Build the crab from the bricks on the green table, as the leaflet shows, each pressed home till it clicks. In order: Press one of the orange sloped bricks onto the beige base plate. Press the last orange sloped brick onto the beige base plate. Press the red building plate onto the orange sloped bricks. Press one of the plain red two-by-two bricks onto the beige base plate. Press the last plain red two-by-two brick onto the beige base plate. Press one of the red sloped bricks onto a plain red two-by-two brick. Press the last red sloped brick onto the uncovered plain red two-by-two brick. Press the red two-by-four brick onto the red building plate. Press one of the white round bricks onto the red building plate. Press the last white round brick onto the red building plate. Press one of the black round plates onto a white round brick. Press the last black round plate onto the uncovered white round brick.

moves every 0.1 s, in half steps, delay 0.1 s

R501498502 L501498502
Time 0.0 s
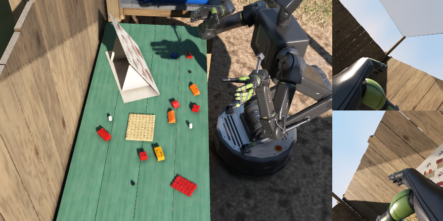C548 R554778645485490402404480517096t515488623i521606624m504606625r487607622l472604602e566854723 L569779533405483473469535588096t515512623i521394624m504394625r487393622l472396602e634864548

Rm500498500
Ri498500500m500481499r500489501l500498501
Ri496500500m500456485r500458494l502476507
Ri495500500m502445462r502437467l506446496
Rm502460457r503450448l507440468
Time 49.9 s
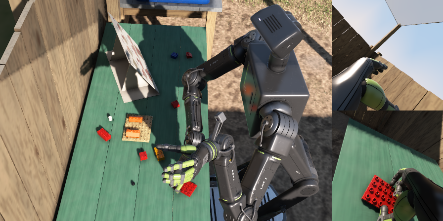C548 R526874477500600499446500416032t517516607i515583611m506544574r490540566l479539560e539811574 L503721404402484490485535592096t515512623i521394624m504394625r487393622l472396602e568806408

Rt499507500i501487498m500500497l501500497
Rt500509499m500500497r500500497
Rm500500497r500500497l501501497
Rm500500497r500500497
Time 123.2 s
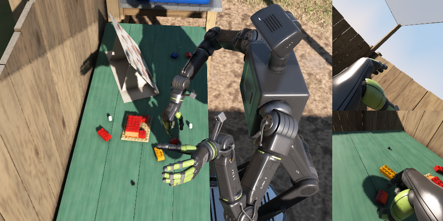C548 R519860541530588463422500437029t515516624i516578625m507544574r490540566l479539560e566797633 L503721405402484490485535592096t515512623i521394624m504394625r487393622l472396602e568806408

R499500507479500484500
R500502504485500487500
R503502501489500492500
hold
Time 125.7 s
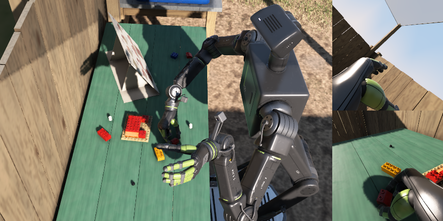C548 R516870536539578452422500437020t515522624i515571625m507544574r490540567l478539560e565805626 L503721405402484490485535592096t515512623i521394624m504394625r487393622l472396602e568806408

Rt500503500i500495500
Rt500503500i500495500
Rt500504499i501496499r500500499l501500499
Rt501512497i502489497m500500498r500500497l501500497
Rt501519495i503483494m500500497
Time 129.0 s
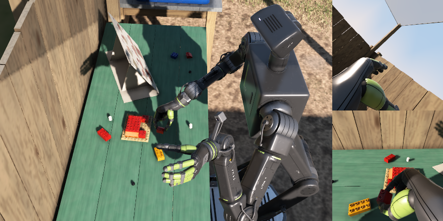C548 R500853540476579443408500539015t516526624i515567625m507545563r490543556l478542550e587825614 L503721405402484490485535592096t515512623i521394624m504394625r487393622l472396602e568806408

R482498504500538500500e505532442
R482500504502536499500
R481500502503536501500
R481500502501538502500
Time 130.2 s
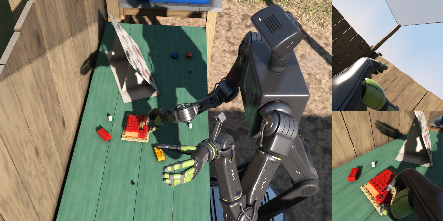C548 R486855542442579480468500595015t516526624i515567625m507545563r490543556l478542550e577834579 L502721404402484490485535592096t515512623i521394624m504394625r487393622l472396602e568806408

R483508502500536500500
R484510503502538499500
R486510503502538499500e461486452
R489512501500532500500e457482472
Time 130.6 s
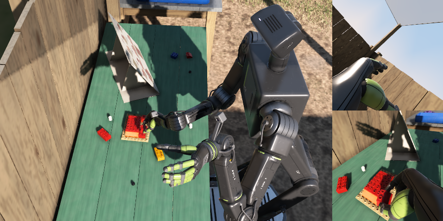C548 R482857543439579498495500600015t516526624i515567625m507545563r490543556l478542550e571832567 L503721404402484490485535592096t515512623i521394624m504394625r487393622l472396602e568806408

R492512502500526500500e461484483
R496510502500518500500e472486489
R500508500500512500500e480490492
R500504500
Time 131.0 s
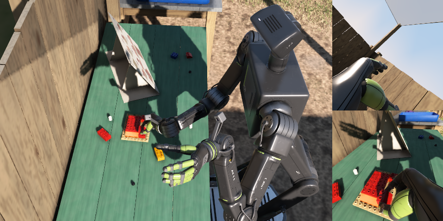C548 R480860543439579507510499599015t516526624i515567625m507545563r490543556l478542550e564829564 L502721404402484490485535592096t515512623i521394624m504394625r487393622l472396602e568806408

R501502502500502500500
R502498504
hold
hold
R504506505498502501500
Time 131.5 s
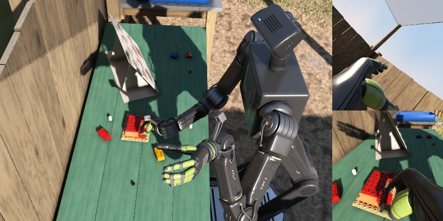C548 R480860543439579507511499599015t516526624i515567625m507545563r490543556l478542550e564829564 L503721404402484490485535592096t515512623i521394624m504394625r487393622l472396602e568806408

R507514505e497500508
R505514506500502500500
R501508506
R500504504
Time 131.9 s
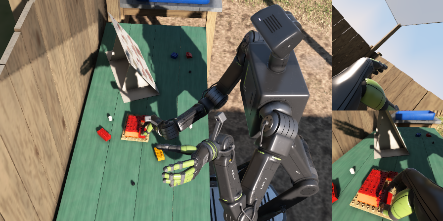C548 R481863544439579508513500599015t516526624i515567625m507545563r490543556l478542550e564829565 L503721404402484490485535592096t515512623i521394624m504394625r487393622l472396602e568806408

hold
R499502503
R497502504
R496502502
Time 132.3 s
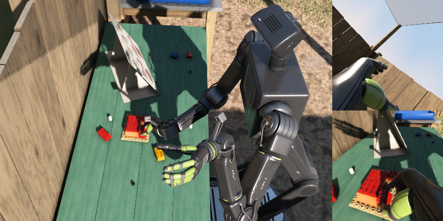C548 R480863545439579508513500599015t516526624i515567625m507545563r490543556l478542550e564829565 L503721404402484490485535592096t515512623i521394624m504394625r487393622l472396602e568806408

R496502502e490496507
R499504503e490496507
R502506504
R504506503
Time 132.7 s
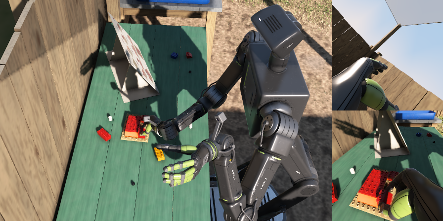C548 R480863545439579508513500599015t517526624i515567625m507545563r490543556l478542550e562829566 L503721404402484490485535592096t515512623i521394624m504394625r487393622l472396602e568806408

Rt500519494
hold
hold
R503504501
R503502501
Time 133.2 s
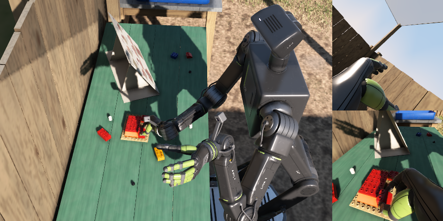C548 R480863544439579508513500599015t517526624i515567625m507545563r490543556l478542550e562829566 L503721404402484490485535592096t515512623i521394624m504394625r487393622l472396602e568806408

R502498499
R502496499t499518495
R503496501500496500500
R502496504499494503500
R502500504
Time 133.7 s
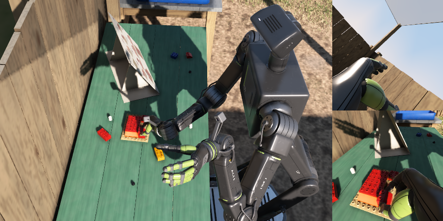C548 R480863544439579507511500599015t515526624i515567625m507545563r490543556l478542550e563829567 L502721404402484490485535592096t515512623i521394624m504394625r487393622l472396602e568806408

R501504502
hold
R500504500
R502502499
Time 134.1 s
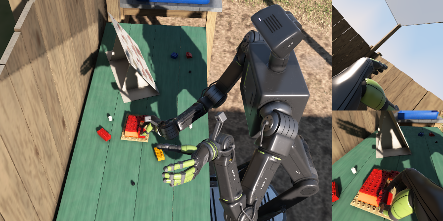C548 R480863544438578506510500599015t516526624i515567625m507545563r490543556l478542550e563829567 L503721404402484490484535592096t515512623i521394624m504394625r487393622l472396602e568806408

R504502500
R504504503
hold
hold
hold
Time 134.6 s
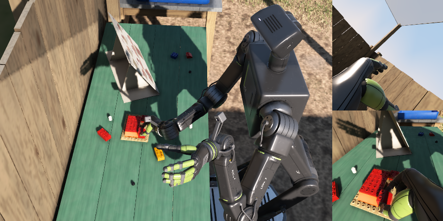C548 R480864544438578506510500599015t516526624i515567625m507545563r490543556l478542550e563829567 L503721404402484490485535592096t515512623i521394624m504394625r487393622l472396602e568806408

R501504502
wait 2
R504508503499500498500t500522493i503478492
R505512502i504477492
R507516501t501523493
R507518501498500496500
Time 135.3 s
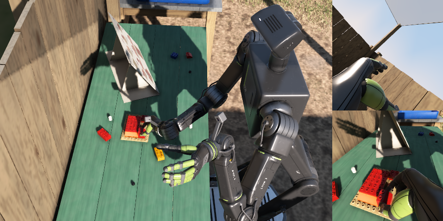C548 R480864544438578506510500599015t516526624i516566625m507545563r490543556l478542550e564829567 L503721404402484490485535592096t515512623i521394624m504394625r487393622l472396602e568806408

R506514504495500498500
R506514504493500499500
R504514505492500497500
R504514503494500496500
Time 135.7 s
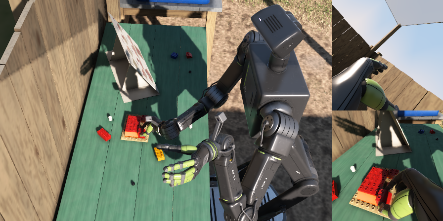C548 R480865544437578503510504599015t518526624i517566625m507545563r490543556l478542550e565830568 L503721404402484490485535592096t515512623i521394624m504394625r487393622l472396602e568806408

R504514503496500497500
hold
hold
R503508501503500496500
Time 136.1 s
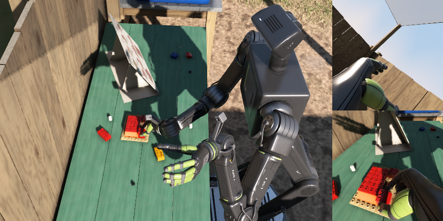C548 R480865544437578502510506599015t518526624i517566625m507545563r490543556l478542550e565830568 L503721404402484490485535592096t515512623i521394624m504394625r487393622l472396602e568806408

R504504498507500497500t498518495i501483495
R504502498508500498500t499506499i500494499
R504500498t500499500i500501500
R502500499502500499500t500497500i500503500
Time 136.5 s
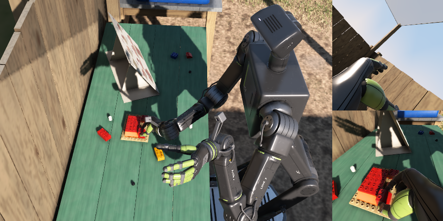C548 R480865544438578506510501599016t518525624i517568626m507545563r490543556l478542550e564829567 L502721404402484490485535592096t515512623i521394624m504394625r487393622l472396602e568806408

R502498499t500495500i501504500
R501488502
R501474502t500494500i500504500m500500501r500500501l500500501
R503458505t499495500i499504500m500499505r500498504l500498504
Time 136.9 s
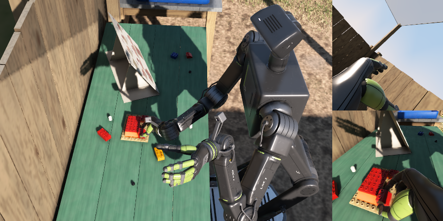C548 R480863544438579506510500599024t518520624i518572626m507545563r490543556l478542551e564829567 L503721404402484490485535592096t515512623i521394624m504394625r487393622l472396602e568806408

R506448513t498496500i498504500m500498507r500499503l501497504e492496515
R517450536i498503500m500499507r500498506l500499503e501502539
R530458561500498500500m499500506r500500504l500500502
R539470581501496502500t499500500i499501500r500500504l500500502
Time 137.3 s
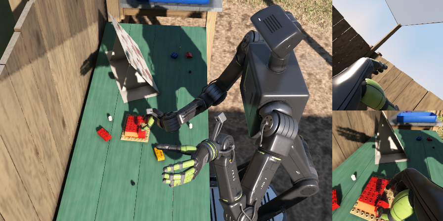C548 R484853551438579505509500600029t516516624i516577626m507543571r490541562l478540555e565830575 L502721404402484490485535592096t515512623i521394624m504394625r487393622l472396602e568806408

R544476590501496502500m500500503r500500502
R545484594501494502500r500500502l501500502e567512570
R546488595501494502500r500500502e585514556
R547492597501494502500l500500502e584504564
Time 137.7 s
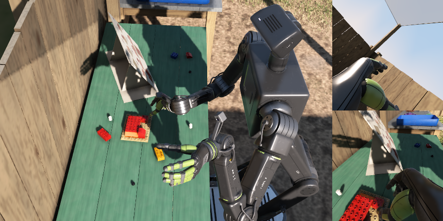C548 R493849571437578503505500600029t516516624i515577626m507543574r490541565l479540557e579833590 L503720405402484490485535592096t515512623i521394624m504394625r487393622l472396602e568806408

R545494598501494502500r500499501l500500502
R545496598499494503500
R547498597499492503500
R547500597501492502500e573454591
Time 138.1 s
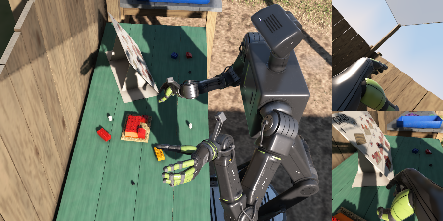C548 R503848592436577499499501600029t515516624i515577626m507543574r490540566l478540559e596828608 L502721404402484490485535592096t515512623i521394624m504394625r487393622l472396602e568806408

R546500595501494502500e572442589
R546500595499494503500e573432582
R546502595499494503500e573420578
R546502595501494502500e570412571
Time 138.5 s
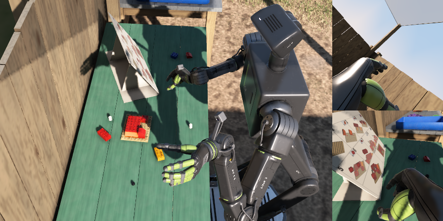C548 R513849612435576496494501600029t515516624i515577626m507543574r490540566l478540559e612814626 L503720405402484490485535592096t515512623i521394624m504394625r487393622l472396602e568806408

R546502595501494502500e566408559
R546504595501494502500e562410545
R545506594501494502500e562422528
R545506594499492503500e572450496
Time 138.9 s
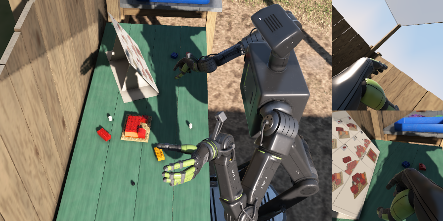C548 R522850632434575492489500599029t515516624i515577626m507543574r490540566l478540559e625795636 L503720405402483490485535592096t515512623i521394624m504394625r487393622l472396602e568807408

R546506595499492503500e578482469
R546506595501494502500e569498460
R546508595501494502500e553502463
R545510594502494504500e537498475
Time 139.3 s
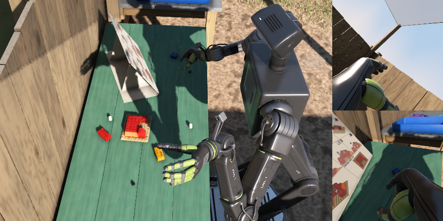C548 R532852653434574488483501599029t515516624i515577626m507543574r490540566l478540559e640792630 L503720405402483490484535592096t515512623i521394624m504394625r487393622l472396602e569806408

R545512594502494504500e522484494
R544514594501494502500
R542516591501494502500
R536518578501494502500
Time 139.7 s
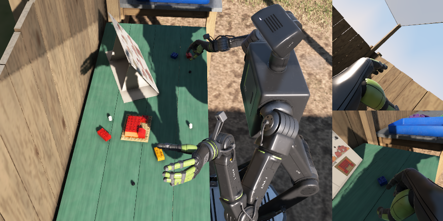C548 R541855673433573485478500598029t515516624i515577626m507543574r490540566l478540559e642786631 L503720405402483490485535592096t515512623i521394624m504394625r487393622l472396602e568806408

R530520561499496503500
R519520540
R510520522500498500500
R503510507
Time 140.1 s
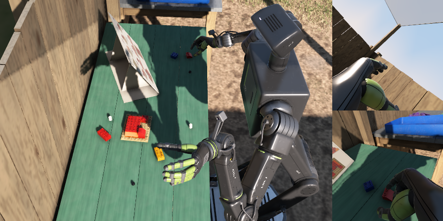C548 R546860683432572483476500597029t515516624i515577626m507543574r490540566l478540559e639786634 L503720405402483490485535592096t515512623i521394624m504394625r487393622l472396602e568806408

hold
hold
R500498500
hold
R495506507500502500500
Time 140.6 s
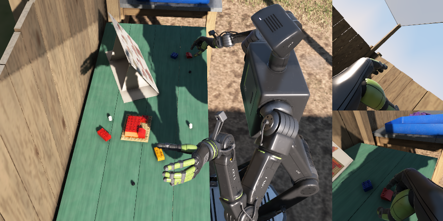C548 R546860684433572483475500597029t515516624i515577626m507543574r490540566l478540559e638786634 L503720405402483490484535592096t515512623i521394624m504394625r487393622l472396602e568806408

R485520519500506500500
R478530528502508499500
R477534531502508499500
R485530523500506500500t500503500i500497500
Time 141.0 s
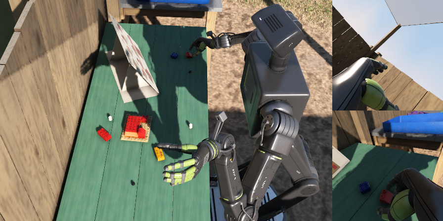C548 R543866688432572486480500598029t515516624i515577626m507543574r490540566l478540559e632792635 L503720405402483490485535592096t515512623i521394624m504394625r487393622l472396602e568806408

R493524508t500509499i501491499m500500498r500500498l501500499
R500518500t500504500i500496500m500501500r500501500l501499500
R501512497t500499500i500502500r500500501
R502504499i499504500m500500501r500500501
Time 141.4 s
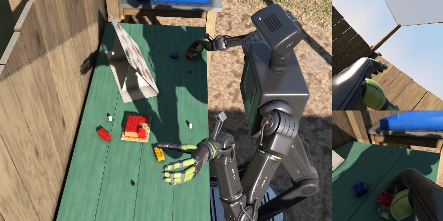C548 R542871691432572487481500598021t516522624i516571625m507544574r490540565l479539559e629796634 L503720405402484490485535592096t515512623i521394624m504394625r487393622l472396602e568806408

hold
hold
R499498498t500505500i500496500
hold
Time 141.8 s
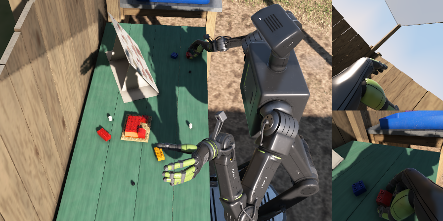C548 R542871691432572487481500598024t515520624i515574625m507543574r490540566l479539559e629796634 L503720405402483490484535592096t515512623i521394624m504394625r487393622l472396602e568806408

Ri500496500
Rt500504500i500496500
Ri500496500
Rt499503500i500496500
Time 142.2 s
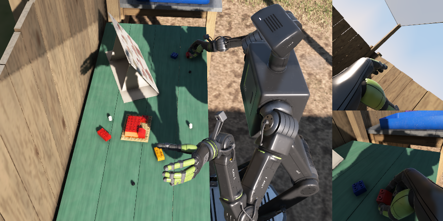C548 R542871691432572487481500598016t515525624i515569625m507543574r490540566l479539559e629796634 L503720405402483490484535592096t515512623i521394624m504394625r487393622l472396602e568806408

hold
Rt500510498i501490498m500500498r500500498l500501498
Rt502517495i503483495m500500497r500500497l500500497
Rt502519495i503481494m500500497r500500497
Rt502520495i503480494m500500497r500500497l501500497
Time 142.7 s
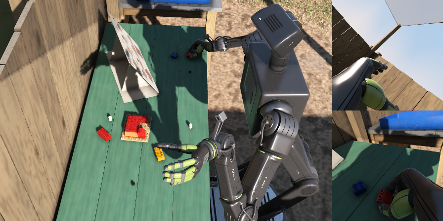C548 R542872691432572487481500598014t515526624i516567625m507543571r490540563l479539557e629796634 L503720405402483490485535592096t515512623i521394624m504394625r487393622l472396602e568806408

Rm500500497r500500497
Rt502520494m500500497r500500497l501501498
Rm500500497r500500497l500500498
hold
Rt502519494m500500497r500501497l500500498
hold
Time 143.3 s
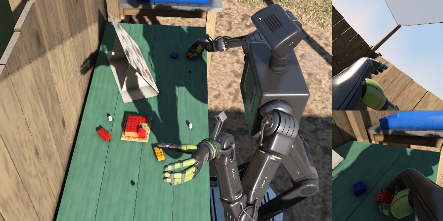C548 R542871691432572487481500598014t515527624i516568625m507544566r491540558l479540553e629796634 L503720405402483490485535592096t515512623i521394624m504394625r487393622l472396602e568806408

R499498498m500500497l500501499
R498498496
Rm500501498r499501499l500501499
hold
hold
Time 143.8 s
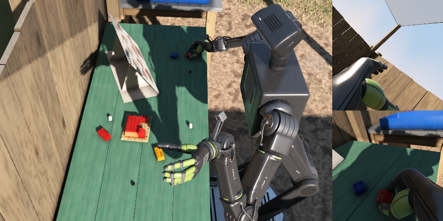C548 R541872690432572487481500598014t515527624i516568625m507544563r490541556l479541551e629796634 L503720405402483490484535592096t515512623i521394624m504394625r487393622l472396602e568806408

R500488500m500501500r500502499l500501500
R500476500
R499460498
R498450492
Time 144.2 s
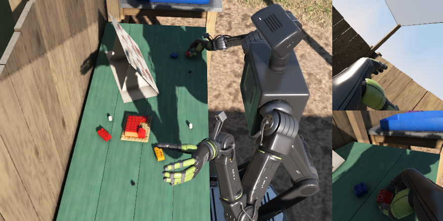C548 R541867690432572487481500598015t515527624i516568625m507545563r490543556l478542551e631793635 L503720405402483490484535592096t515512623i521394624m504394625r487393622l472396602e568806408

R488446470
R474448446500502500500e525478497
R462456423500504500500
R457466407500506500500
